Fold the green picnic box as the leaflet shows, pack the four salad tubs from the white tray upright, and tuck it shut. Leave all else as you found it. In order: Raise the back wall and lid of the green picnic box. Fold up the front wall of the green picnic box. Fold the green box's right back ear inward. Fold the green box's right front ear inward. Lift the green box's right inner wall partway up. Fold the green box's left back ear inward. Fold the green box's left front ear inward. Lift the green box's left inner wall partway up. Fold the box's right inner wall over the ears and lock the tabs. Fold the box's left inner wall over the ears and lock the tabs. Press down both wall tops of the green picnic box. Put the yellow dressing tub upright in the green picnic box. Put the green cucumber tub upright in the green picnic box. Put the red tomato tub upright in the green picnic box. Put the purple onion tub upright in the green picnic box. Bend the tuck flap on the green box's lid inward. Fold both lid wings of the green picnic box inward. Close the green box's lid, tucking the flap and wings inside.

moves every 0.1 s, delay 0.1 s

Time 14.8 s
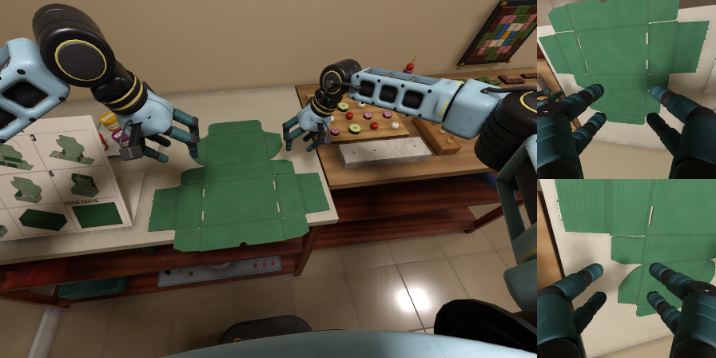C554 R527621369470595509407472478048t519468631i519532631m481532631r481468631e593554307 L460587331518596520402519498048t519532631i519468631m481468631r481532631e395557272 E493555

L471547534
L470549535
L469549535
L470548534
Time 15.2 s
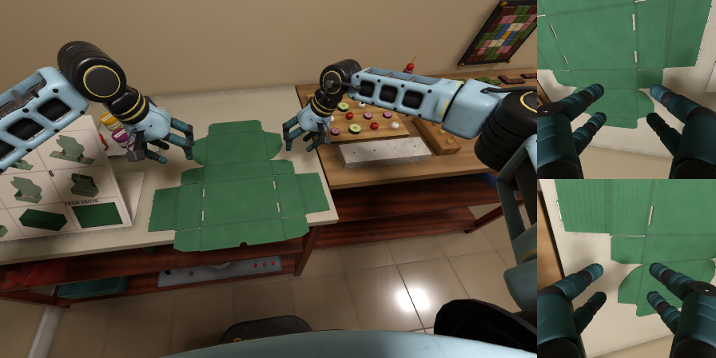C554 R527621369470595509407472478048t519468631i519532631m481532631r481468631e593554307 L451602342519596519402520498048t519532631i519468631m481468631r481532631e395562271 E493555

L473543531
L477538526
L483528519e508505506
L488518512e506503505
